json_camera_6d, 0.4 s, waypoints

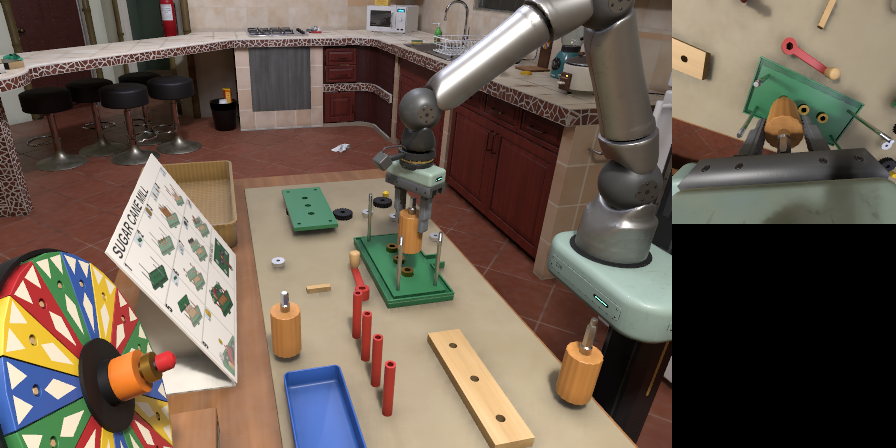R 151 -6 986, -1 89 45, -66 -34 67, 49. Base. Camera 592, 1 -90 -45
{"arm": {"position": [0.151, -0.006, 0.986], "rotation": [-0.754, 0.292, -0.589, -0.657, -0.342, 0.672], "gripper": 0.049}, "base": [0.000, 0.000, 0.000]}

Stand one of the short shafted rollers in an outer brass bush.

{"arm": {"position": [0.152, 0.015, 0.997], "rotation": [-0.749, 0.294, -0.594, -0.663, -0.339, 0.668], "gripper": 0.039}, "base": [0.000, 0.000, 0.000]}
